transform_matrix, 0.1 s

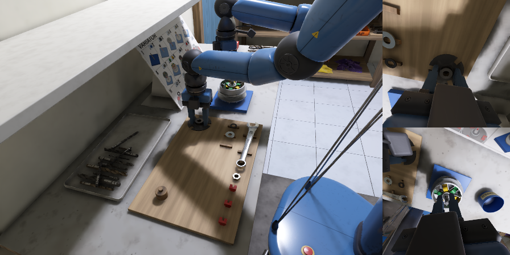R 537 -60 137, -2 3 -100, 68 -73 -3, 16. L 553 126 25, 0 0 -100, 96 27 0, 40. Base. Camera 164 693 544, 47 -62 -62, -84 -54 -9
right matrix: 0.733 0.680 -0.019 0.537 0.680 -0.733 0.026 -0.060 0.003 -0.032 -0.999 0.137; gripper: 0.016
left matrix: -0.267 0.964 0.000 0.553 0.964 0.267 -0.002 0.126 -0.002 0.000 -1.000 0.025; gripper: 0.040
base: 0.000 0.000 0.000

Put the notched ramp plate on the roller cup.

right matrix: 0.733 0.680 -0.003 0.528 0.680 -0.733 -0.001 -0.062 -0.002 -0.001 -1.000 0.153
